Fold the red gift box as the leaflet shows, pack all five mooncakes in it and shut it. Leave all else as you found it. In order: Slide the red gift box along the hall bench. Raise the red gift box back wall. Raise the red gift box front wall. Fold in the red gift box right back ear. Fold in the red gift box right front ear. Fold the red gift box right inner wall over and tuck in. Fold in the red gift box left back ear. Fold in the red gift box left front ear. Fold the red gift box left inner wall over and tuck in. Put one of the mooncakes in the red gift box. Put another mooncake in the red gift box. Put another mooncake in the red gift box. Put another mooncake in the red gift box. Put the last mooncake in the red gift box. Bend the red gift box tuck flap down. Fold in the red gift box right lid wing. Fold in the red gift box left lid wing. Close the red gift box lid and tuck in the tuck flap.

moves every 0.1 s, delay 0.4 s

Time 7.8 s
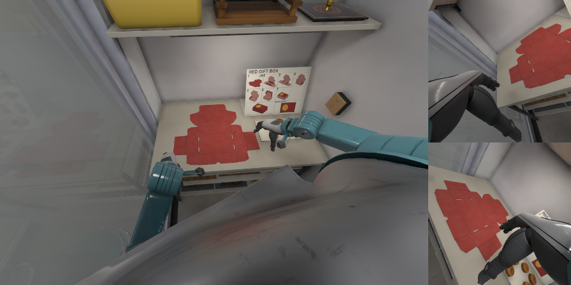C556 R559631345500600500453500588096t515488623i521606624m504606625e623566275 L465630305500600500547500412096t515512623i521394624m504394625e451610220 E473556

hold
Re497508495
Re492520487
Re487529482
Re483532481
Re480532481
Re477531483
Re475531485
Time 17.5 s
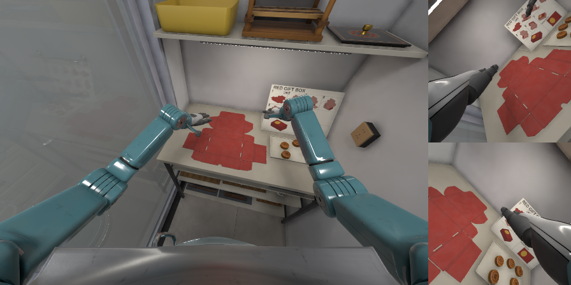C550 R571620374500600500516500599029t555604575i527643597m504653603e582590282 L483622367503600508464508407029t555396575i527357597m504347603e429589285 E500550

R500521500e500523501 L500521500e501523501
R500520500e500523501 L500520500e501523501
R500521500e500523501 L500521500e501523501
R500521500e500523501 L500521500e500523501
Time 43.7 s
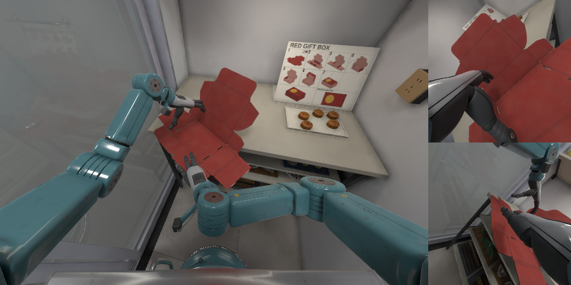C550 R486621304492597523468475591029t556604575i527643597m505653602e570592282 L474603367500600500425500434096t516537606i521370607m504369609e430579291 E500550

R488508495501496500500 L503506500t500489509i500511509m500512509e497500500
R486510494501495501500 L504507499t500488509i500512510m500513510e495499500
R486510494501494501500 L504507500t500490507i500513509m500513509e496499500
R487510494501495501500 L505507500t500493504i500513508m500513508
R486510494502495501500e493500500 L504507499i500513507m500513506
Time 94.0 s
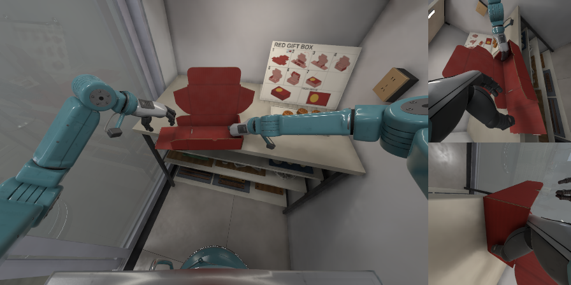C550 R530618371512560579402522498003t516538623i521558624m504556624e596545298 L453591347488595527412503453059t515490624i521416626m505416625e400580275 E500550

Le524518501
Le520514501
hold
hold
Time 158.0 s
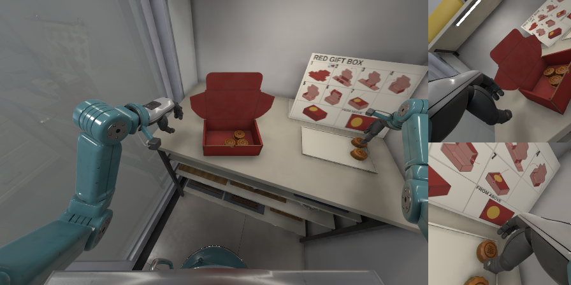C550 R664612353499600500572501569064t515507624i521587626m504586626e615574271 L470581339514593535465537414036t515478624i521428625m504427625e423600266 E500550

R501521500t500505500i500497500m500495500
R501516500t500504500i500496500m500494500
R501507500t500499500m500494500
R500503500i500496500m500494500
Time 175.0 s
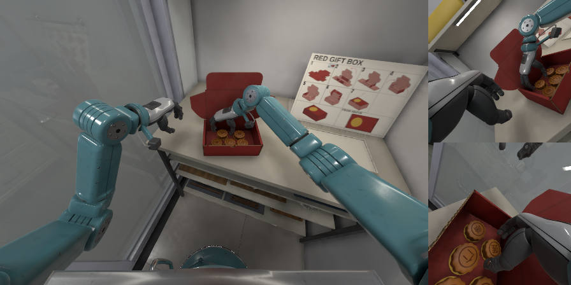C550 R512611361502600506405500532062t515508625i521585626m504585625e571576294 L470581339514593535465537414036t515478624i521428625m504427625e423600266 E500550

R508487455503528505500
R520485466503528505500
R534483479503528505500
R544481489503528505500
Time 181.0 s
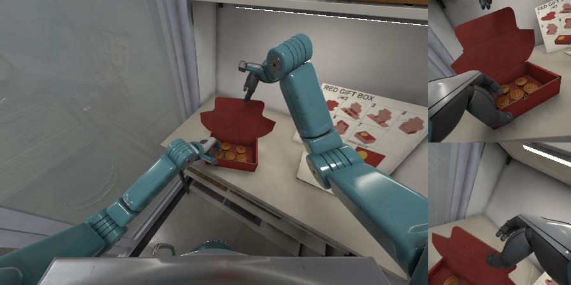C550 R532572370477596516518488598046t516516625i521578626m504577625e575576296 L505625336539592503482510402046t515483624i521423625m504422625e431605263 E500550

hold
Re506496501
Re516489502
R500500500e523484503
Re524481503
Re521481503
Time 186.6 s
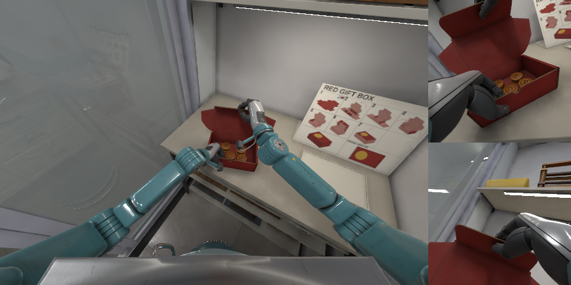C550 R529588367465550579514419557000t515540624i521552625m504552624e592599263 L510635337539592503483510402014t515468625i521439626m504439625e433605263 E500550

Rt499500500i500499500m500499500 Lt500510500i500489500m500490500
Rt500499500i500501500m500501500 Li500490500
R500500501t500498499i501501499m500501499
Rt501499499i500502499m500502499
Rt500498500i500502500m500503500
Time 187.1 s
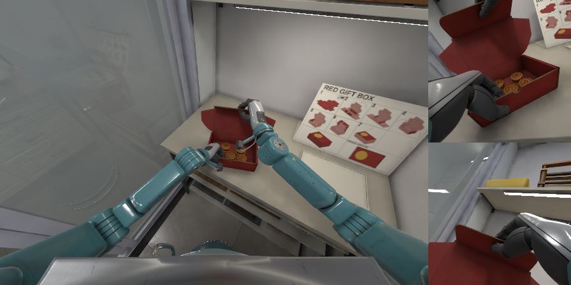C550 R529588367465550579514419557000t515540624i521553626m504553625e592599263 L510635337539592503483510402022t515472625i521435626m504434625e433605263 E500550

Rt500491501i500511500m500509501
Rt500486501i500515500m500514501
Rt500487501i500514500m500514501
Rt500492500m500509500
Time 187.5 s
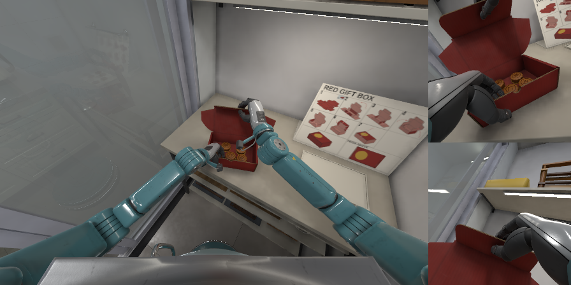C550 R529588367465550579514419557002t515537623i521555625m504555624e592599263 L510635337539592503483510402033t515477625i521429626m504429625e433605263 E500550

hold
hold
hold
hold
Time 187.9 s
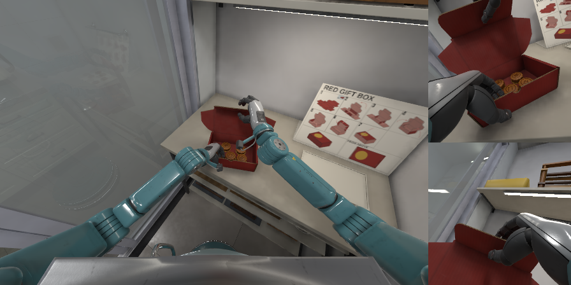C550 R529588367465550579514419557030t515525625i521569626m504569625e592599263 L510635337539592503483510402034t515477625i521429626m504429625e433605263 E500550

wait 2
R504494490e510496497 L495489499
R511484474e524493489 L487470499
R521482470495502500500 L480457504500498501500
R529491479485506500500 L475455512500496503500
R534499489477509500500 L472457521499494504500
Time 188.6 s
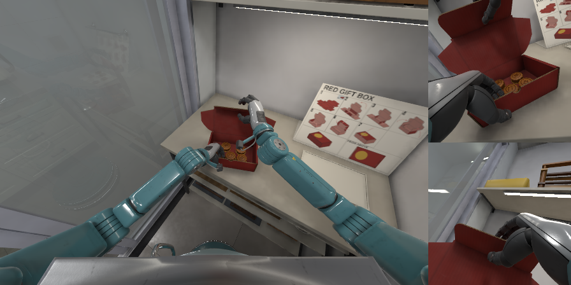C550 R529588366465550579514419557033t515523624i521571626m504571625e592599263 L510635337539592503483510402034t515477625i521429626m504429625e433605263 E500550

R535502493475509500500 L472459525499493505500
R534502494475509500500e520474513 L477462529499493505500
R534502495475509500500e516475515 L483466537499493505500
R532505502474510500500e507478519 L488470544499493505500
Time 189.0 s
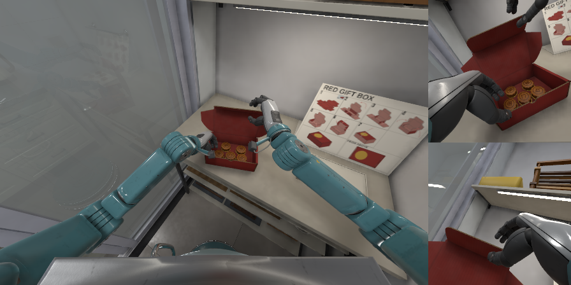C550 R539583356469560574518428567033t515523624i521571626m504571625e603594261 L500617340536593505487510401034t515477625i521429626m504429625e428602267 E500550

R528508514474510500500 L491473548499493505500e509465536
R524509524475509500500 L492474549500493505500e507459536
R523510529475509500500 L492474550500493505500e512459532
R517508523481507500500 L494479538500495503500
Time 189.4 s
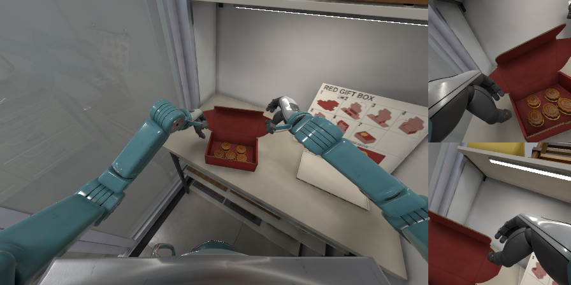C550 R554584353478583550529456585033t515523624i521571626m504571625e612584266 L491602354529595506496508400034t515477625i521429626m504429625e428593280 E500550

R508504511491504500500 L497489518
L499497504501499501500
hold
R500500500500500500500
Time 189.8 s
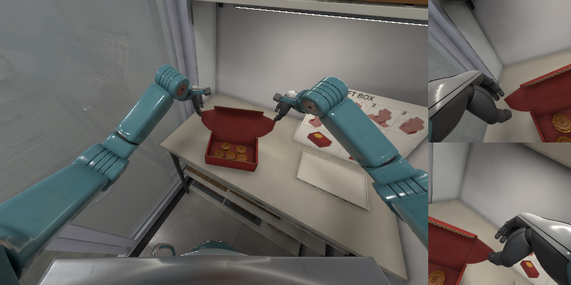C550 R565589362483597520541489591033t515523624i521571626m504571625e608576278 L487591374522597507506506400034t515477625i521429626m504429625e433577294 E500550

hold
hold
R498512502 L503513501
R496525504501499499500 L506526503500501499500
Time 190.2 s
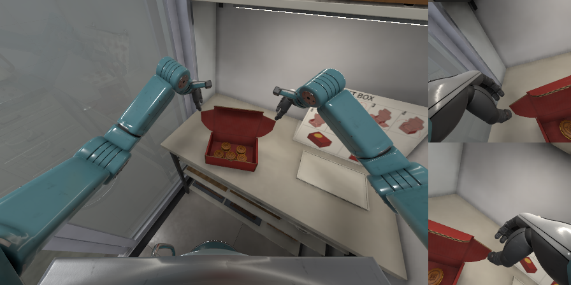C550 R566589363483597516543493590033t515523624i521571626m504571625e606575281 L487589377520598508507507400034t515477625i521429626m504429625e435573297 E500550

R495532504 L508532504501502499500
R495530504501499500500 L507531504501502500500
R494530504500499500500 L507531503501502500500
R495529504500499500500 L507529503
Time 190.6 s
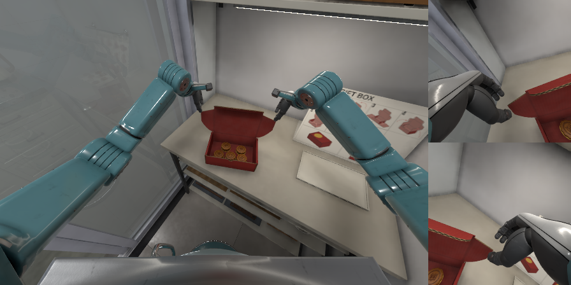C550 R566593364483597515543493590033t515523624i521571626m504571625e606575281 L488593378520598508507507400034t515477625i521429626m504429625e435574297 E500550

R497518502 L504519502
hold
R500500500
hold
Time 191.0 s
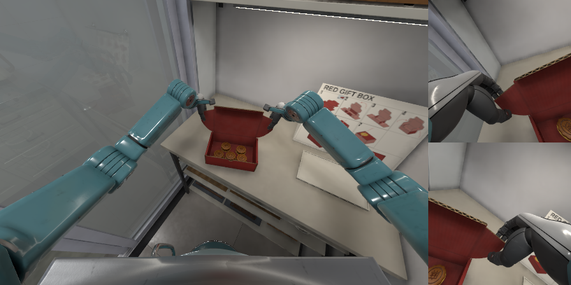C550 R563606366483597515541493591033t515523624i521571626m504571625e604581279 L491606379521597509504508400034t515477625i521429626m504429625e438579294 E500550

Rt500504500i500496500m500498500 L500500500t500496500i500504500m500503500
Rt500506500i500494500m500495500 Lt500493500i500506500m500505500
Ri500494500 Li500506500m500505500
Rt500505500i500494500m500495500 Lt500494500i500506500m500505500
Rt500504500i500494500m500495500 Lt500495500i500506500m500505500
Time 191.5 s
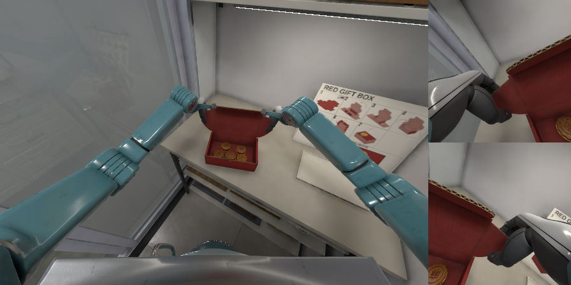C550 R563609366483597516541492591033t515523624i521571626m504571625e603582278 L491609379521597509504508400034t515477625i521429626m504429625e439580293 E500550

Rt500504500i500494500m500495500 Lt500495500i500506500m500505500
Rt500504500i500493500m500495500 Lt500495500i500506500m500505500
Rt500504500i500493500m500495500 Lt500495500i500507500m500505500
Rt500504500i500493499m500495500 Lt500495500i500507500m500505500
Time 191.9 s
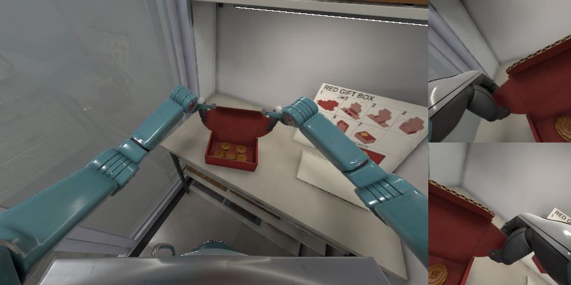C550 R563609366483597516541492591022t515528624i521564626m504566625e603582278 L491609379521597509504508400021t515471625i521435626m504434625e439580293 E500550

Rt500505500i500494499m500495500 Lt500494500i500507500m500505500
Rt500505500m500495500 Lt500494500m500506500
Rt500505500i499500500m500495500 Lt500499499m500506499
Rt500501500i500499500m500499500 Lt501491496i499507497m500502498
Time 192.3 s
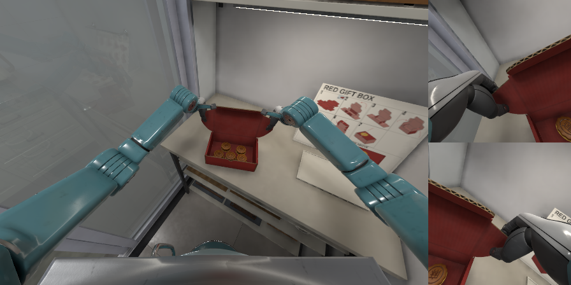C550 R563609366483597516541492591010t515533624i521557626m504560625e603582278 L491609379521597509504508400008t515465625i521442626m504440625e439580293 E500550

Rt501508497i499494498m500498498 Lt502482493i499511495m500504497
Rt502516494i499489496m501495497 Lt503475490i499514493m500505496
Rt502521491i499487494m501493496 Lt503477491i499514494
Lm501506497
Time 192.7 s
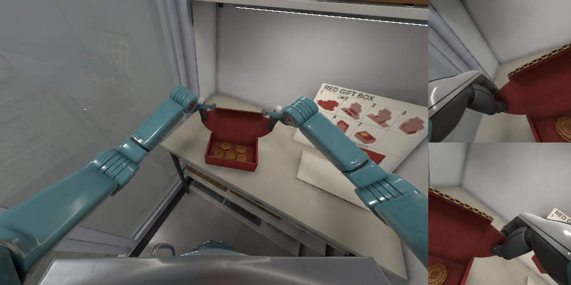C550 R563609366483597516541492591001t515537625i521552626m504555626e603582278 L491609379521597509504508400001t515462625i521448626m504445626e439580293 E500550

Ri498487494m500493497 Lm501507497
hold
Rt503519492
hold
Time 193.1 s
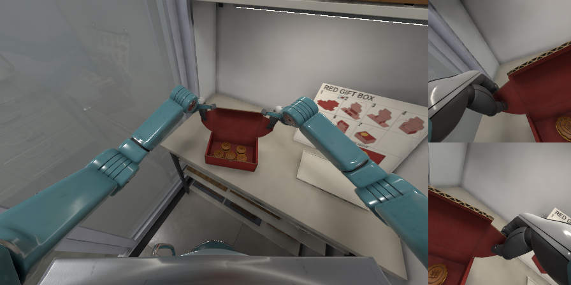C550 R563609366483597516541492591000t515539624i521551625m504555625e603582278 L491609379521597509504508400000t515460624i524449625m504445625e439580293 E500550

hold
R500499499500501500500 L500499499500499499500
R500499497501508502500 L500499497499493497500
R499500495501515505500 L499500494499485494500
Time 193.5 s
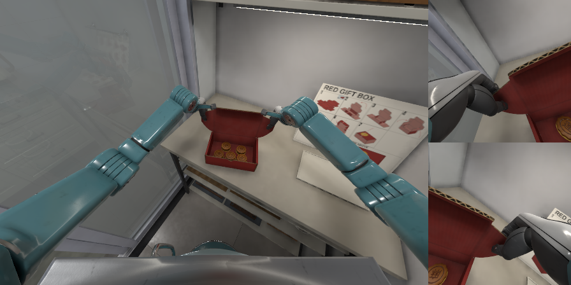C550 R563609366483597516541492591000t514539624i519551625m504554625e603582278 L491609379521597509504508400000t515460624i525449626m504445625e439580293 E500550

R498500493501518507500 L499500492499481493500
R497500492502519508500 L500500492499480493500t504479491i495514493
R496500492502520508500e490508499 L501500492498480492500
R495500492502521509500 L502500491498479490500
R494500492502522510500 L502500490498479490500
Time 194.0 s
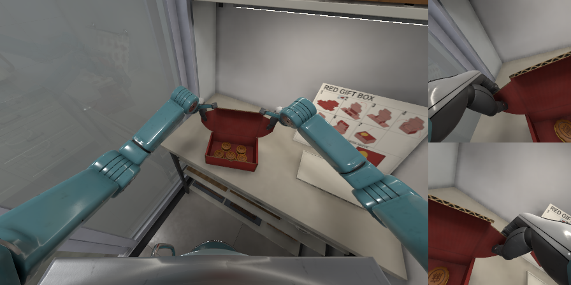C550 R562609365482597519551493586000t514539624i519551625m504555625e601584277 L491609378525596511515507401000t515460624i524450625m504445625e439582292 E500550

R492501492502521510500 L503501489498479490500t508479492i499513495m500510496e511507493
R491501492504519510500t507519493m501491496 L505501489500481489500e510508492
R490501492505517510500 L507501489501483489500e509510491
R489501492506516510500 L508501489501484489500e505507493
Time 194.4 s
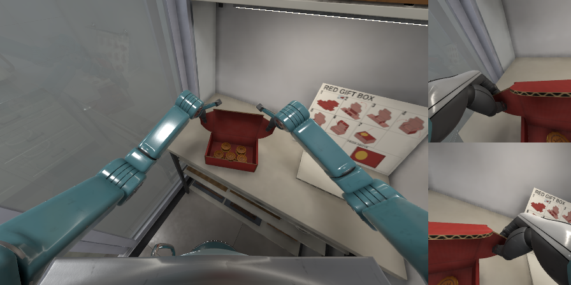C550 R561609362477593527574498568000t512539624i519550625m504556625e597588276 L491609375532593517544501410000t512460624i520450625m504443626e443586289 E500550

R488501493506516510500 L508502489502484489500e503506494
R488501493506515510500 L508502490503485489500i500516493m501508496e505507492
R489502494507514509500 L508503490503486489500e505507492
R489503494507514509500t505520492i501485494m500495498 L509502490503486489500e502505494
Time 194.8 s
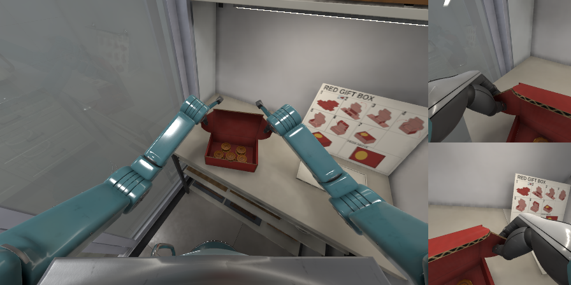C550 R559609359474588539590507544000t513540624i519551625m505555625e590593275 L492609371539588527567493426000t512459624i520448626m504444625e447590285 E500550

R487503494507514509500 L509503490503486488500t507479491m500505498e500504496
R485504494509516511500 L511505489504484486500e500505495
R483506494511518513500 L513506489504482483500e501504495
R483506495509517515500 L513506489502483483500e502501498
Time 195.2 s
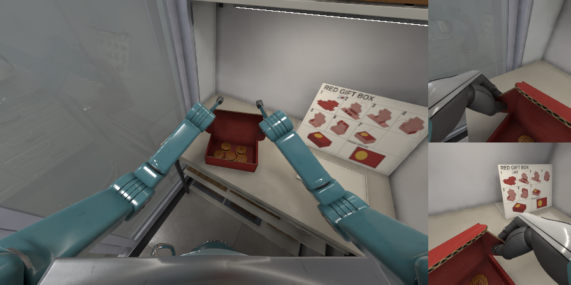C550 R555610356473581553596517524000t515539624i519552625m505553624e584597272 L495610368545580540580484443000t514460624i519448626m504446624e448593282 E500550

R485506497505514515500 L512506491499486484500e505501498
R488504499502507511500t502519493 L510505495498493489500e505501498
Lt505480492
L508502499498503496500
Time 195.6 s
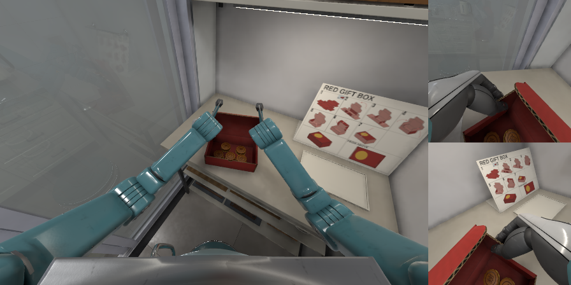C550 R551611354477569569596529502000t516539624i520553626m505555625e576602268 L498611364547569556588470463000t515460624i519446626m504444625e448594280 E500550

Rt504518493m499488495
Lm501511495
R492503501501496504500i500483493m500489496 L508503499499503496500t505481493m501510496
R492505498504496504500t504516494i500484493m501490496 L507505496502503496500t505482494i500517493
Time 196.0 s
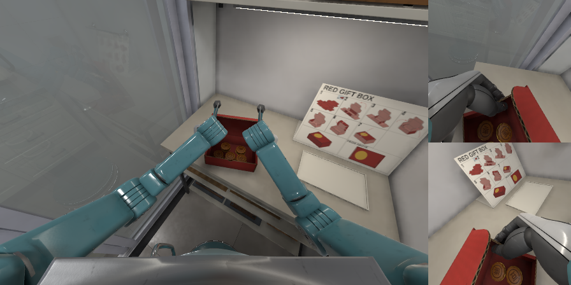C550 R549612353482564575591540489001t515540624i520554626m505558626e570604267 L499612362545563564589460476001t515459624i519445627m504441626e450595280 E500550

R493508496507496503500t503515495i498485494 L507508493506504495500t504483494
R492509494510496502500t500514495i495487495 L506510491508504494500t504484494i500517493
R492511493511496501500 L506512490509504494500i500517493
R493512492511496501500t501513495i498485494 L506513490510504495500t504485495m499509497
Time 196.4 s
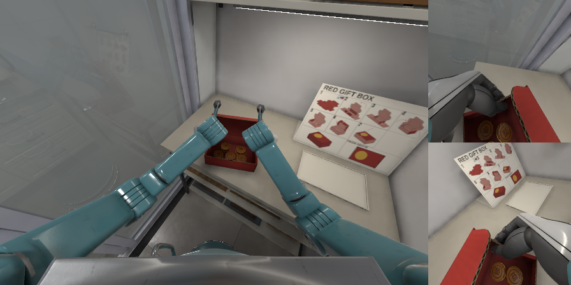C550 R549612353482563575591540489002t515540624i522554626m504559626e570604267 L499612362545563564589460477001t515459624i520445627m505441626e450595280 E500550

R493513492512495499500m500488495 L505513490511506497500
R494514493513492492500t503512496 L504513491514509502500m499511496
R495515493513488486500e515505474 L503514492518512508500t502486495e477507488
R495516492512487482500 L502514493519513512500e476504491
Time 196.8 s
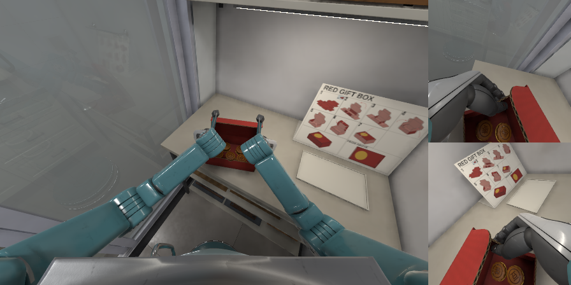C550 R548614351482554582592539494002t516540624i521555627m504559627e573607260 L499614360547553571587460472001t515459624i522445627m505441626e446599274 E500550

R496515493510487480500 L502514493517513514500e479502493
R498514495507488482500i499486494m501493496 L502512494513512514500m501507497
R499512496504490486500 L501510495510510512500
R499509497501493491500 L502507497506508508500
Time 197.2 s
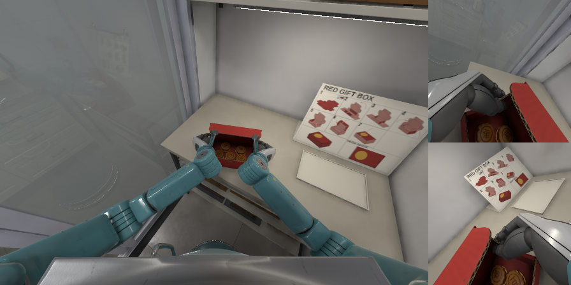C550 R548619347482539590597523509001t516539624i521554626m504556626e579610248 L498619356549539578587477456001t517460624i524445627m503443626e437604267 E500550

R498507499500495494500t500513495m500496498 L503505498503506505500t499486495m500503498e496502496
hold
R497504500
hold
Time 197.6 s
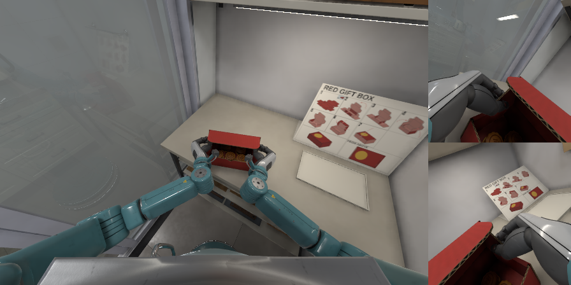C550 R549622345481534592598499521000t517539624i522555626m504554625e584609245 L496623354551534579584501445000t518460624i524444627m504446625e433604265 E500550

Rt499512496m500497499
Lt499489496i497514495m501501499
Lt500496499i499505499m500501500
Lt500501500i500499500m500499500
hold
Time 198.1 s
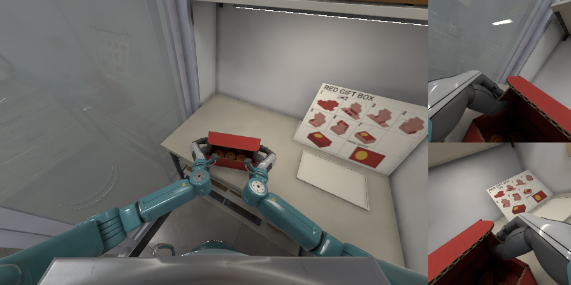C550 R549623344480534592597494523000t517539624i522555626m504553624e585608245 L496623354552534579582506443000t518460624i524444627m504446624e432605264 E500550

Lt500502500i500496500m500498500
Lt500502500i500497500m500497500
Lt499505499i500493498m500494500
Lt498512499i500487497m500489500
Rt498513496i498485494m500498499 Lt497516500i499481496m500484501
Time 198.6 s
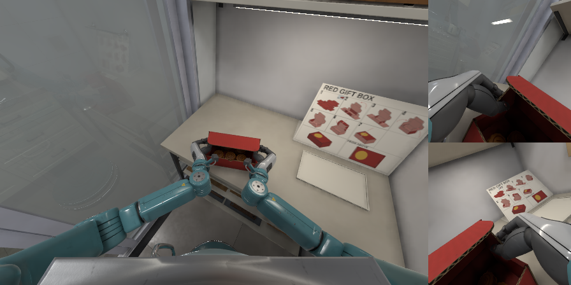C550 R549623344480534592597494523000t517539624i522555626m504553624e585608245 L496624354553534578582506442003t518462625i524443627m504445624e432605264 E500550

Lt498518500i498476494m500483501
Lt498517500i498483499m500482501
Lt499512500i498492501m500487500
Li499499503m500493500
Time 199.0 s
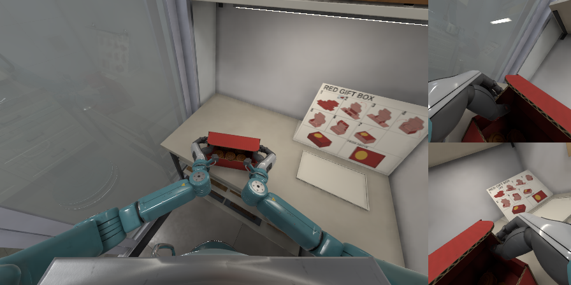C550 R549623344480534592597494523000t517539624i522555626m504553624e585608245 L497624354554534577581506441019t517470624i524434626m504437624e432604264 E500550

Lt500503500
hold
Li500501500
L499499499
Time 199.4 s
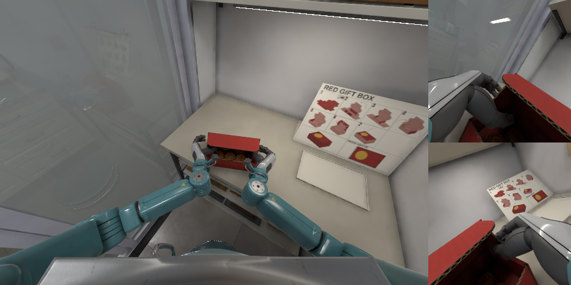C550 R549623344480534592597494523000t517539624i523555626m504553624e585608245 L497624354554534577581506441058t515489624i521414624m504417625e432604264 E500550

L495497493
L489494485
L483490477
L479484474500501501500
Rt497513495i497484494m500499500 L475469479499508509500e457487495
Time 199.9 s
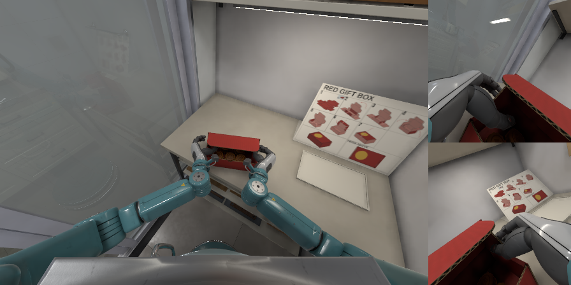C550 R549623344480534592597494523000t517539624i523555626m504553624e585608245 L497623353554534577581506441059t515490624i521416625m504416625e431604264 E500550

L475456487498516518500e446473510
L488453494497520522500e455468522
L505458497497521523500e474469529
L522463499497521523500e493472536
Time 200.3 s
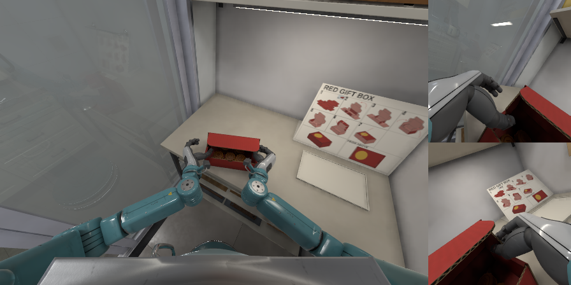C550 R549623344480534592597494523000t517539624i523555626m504553624e585608245 L489618343554536576579507440059t515490624i521416625m504416625e423605258 E500550

L531467501497521523500e507473542
L535470502497521523500e515471544
L535473503497521523500e519468543
L532481503497521523500e519467538
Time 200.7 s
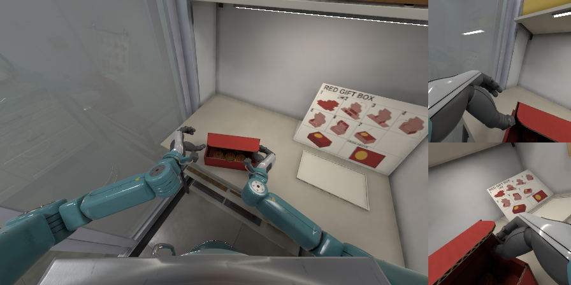C550 R549623344480534592597494523000t516539624i522554626m504553625e585608245 L487600340559557557554526420059t515490624i521416625m504416625e405593266 E500550

L528490503497521523500e518468533
L524497504496521523500e518469527
L523501505496521523500e520470524
L523503504497521522500e522470521
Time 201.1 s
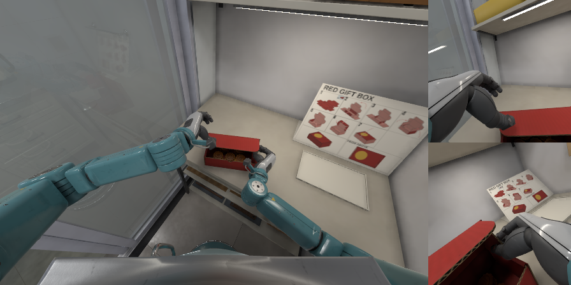C550 R549623344480534592597494523000t516539624i522554626m504553625e585608245 L501589340550578537516534407059t515490624i521416625m504416625e410581284 E500550

L523504504497520522500
L522504504497520523500
L523504504497521523500
L523504504497521522500
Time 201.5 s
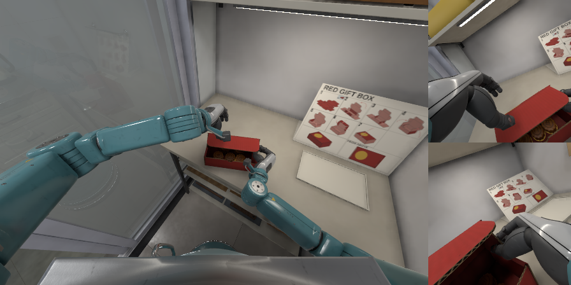C550 R549623344480534592597494523000t516539624i522554626m504553625e585608245 L511588341529593521477528407059t515490624i521416625m504416625e419568296 E500550

L523504503497521522500
L523505503497521523500
L522507502497519521500e545477502
L513514501499512513500e528484500
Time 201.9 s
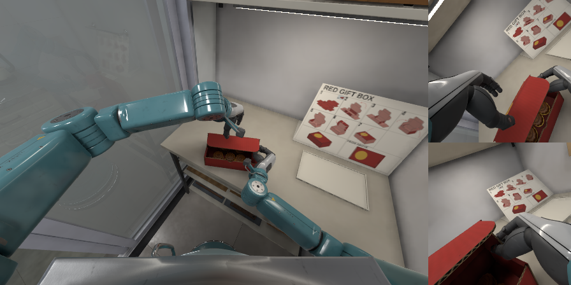C550 R549623344480534592597494523000t516539624i522554626m504553625e585608245 L520590342501599511443510418059t515490624i521416625m504416625e431556304 E500550

L504521501500504505500e510499499
L499526501e502509499
L499526501e499513498
L500516501
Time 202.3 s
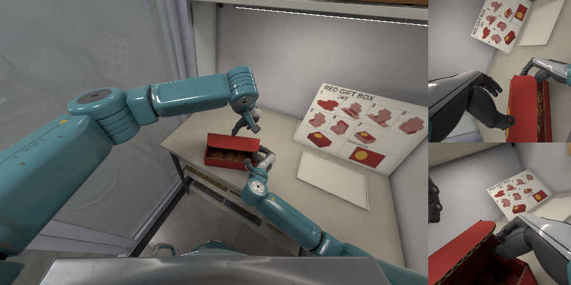C550 R549623344480534592597494524000t516538624i522554626m504553625e585608245 L528594343472595511423484439059t515490624i521416625m504416625e452545306 E500550

hold
hold
Rt497513495i497484493m501500500
R500500500500500500500
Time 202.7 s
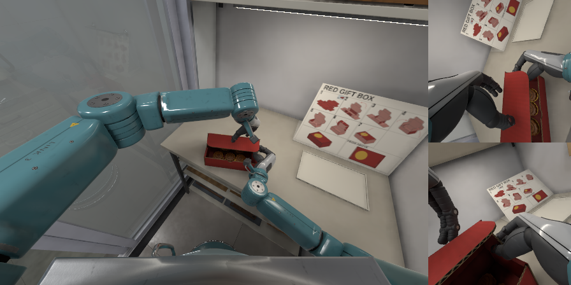C550 R549623344480534592597494524000t516538624i522554626m504553625e585609245 L528603343471595511423483439059t515490624i521416625m504416625e453548305 E500550

hold
R500502500i501484493 L500500500
hold
R500500500500500500500
Rt500514495m500497498
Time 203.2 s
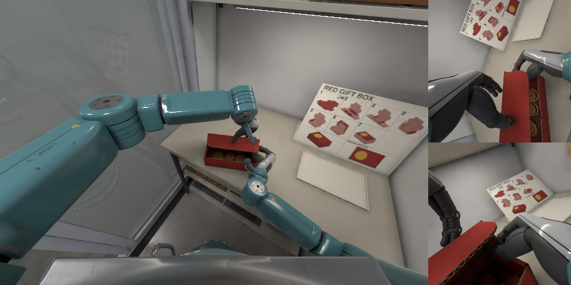C550 R549623344480533592597495523000t514538624i519553626m505553625e585608245 L528604344471595511423484439059t515490624i521416625m504416625e453549305 E500550

hold
hold
Rt500513496i499486494
Rt500506498i499493497m500499500
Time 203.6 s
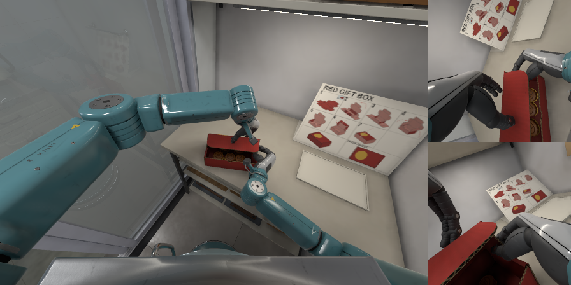C550 R549623344481533593597495522000t514538624i521552626m505553625e584609245 L528604343471595511423484439060t515491624i521416625m504416625e453549305 E500550

Rt499500500i499500500m500501500
Rt499499500i499501500
Rt500499500i500502500m500502500
Rt500498499i500502499m500503500
